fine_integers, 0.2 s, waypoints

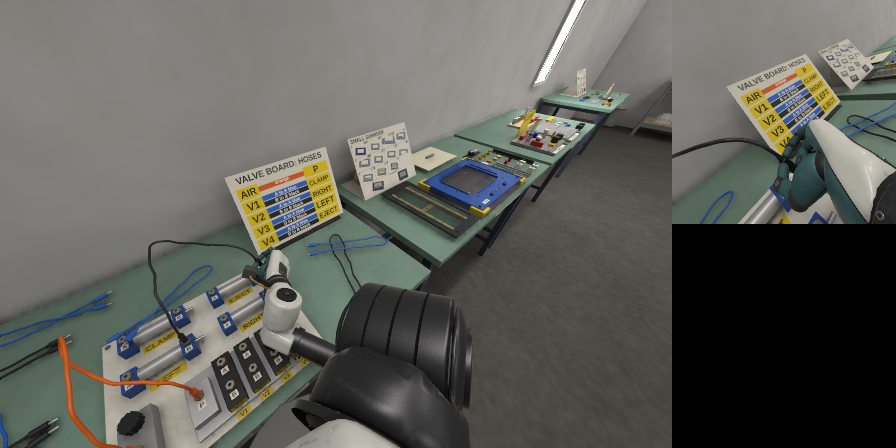R 423 -373 140, 88 -5 -47, 3 -99 16, 1, tips 17 35 105, 18 57 108, 7 45 62, -10 43 56, -22 42 51. Base. Head -64 40. Camera 30 -80 660, 32 -68 -65, -90 -43 1
42289,-37260,14007,25867,1616,15508,102,1726,3514,10543,1850,5725,10773,669,4506,6247,-1039,4262,5596,-2173,4171,5072,0,0,0,-11247,7059

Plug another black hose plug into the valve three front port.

40358,-36849,13918,25740,136,17187,16,1926,4664,9994,2106,4324,9873,670,4507,6193,-1063,4293,5581,-2151,4220,5018,14,8,-4,-11241,7060
